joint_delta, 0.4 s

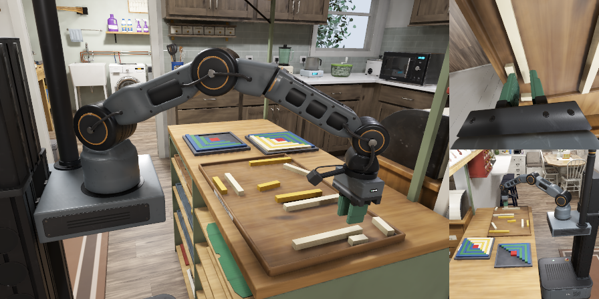R joints 33 57 59 1 64 -28, 580 -323 68, -1 1 -100, 9 100 1, 23. Torso joints 512. Base. Camera 103 -757 435, 33 88 -35, 94 -35 2

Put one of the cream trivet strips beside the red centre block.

R522564404495527486500 B500500500
